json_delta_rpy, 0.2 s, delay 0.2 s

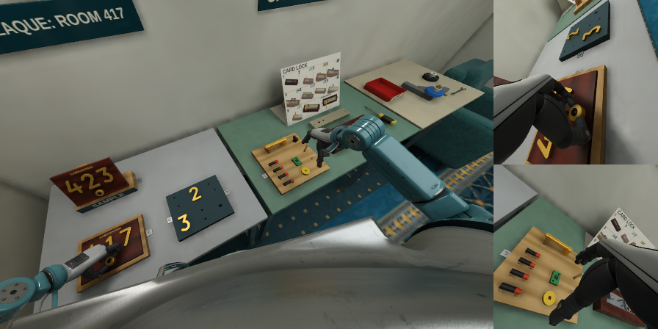R 413 -356 189, 0 0 -100, 100 0 0, 96, tips 15 -12 123, 21 106 124, 4 106 125. L 255 418 24, 0 0 -100, -79 61 0, 13, tips 18 -27 107, 17 -65 108, 6 -44 63. Base. Camera 93 -19 677, 55 -14 -82, -25 -97 0

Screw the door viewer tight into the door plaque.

{"left": {"position": {"x": -0.4, "y": -1.6, "z": -0.1}, "rotation": {"roll": -0.2, "pitch": -0.3, "yaw": -23.9}, "grip": 0.00}}
